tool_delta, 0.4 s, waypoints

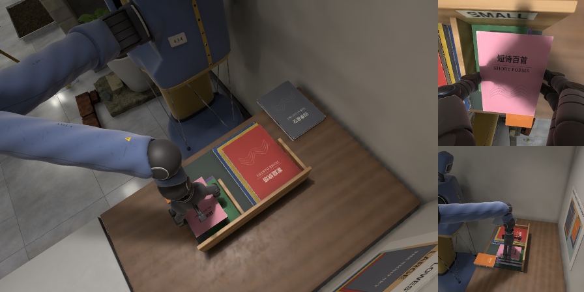R -159 883 205, 6 100 3, -84 7 -55, 112, tips 0 -68 177, 15 67 178, -15 67 178. Base. Camera 992, -9 90 43, 99 10 0

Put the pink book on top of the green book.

R502499505500500500485t500527499i500480501m500479500 B500500500
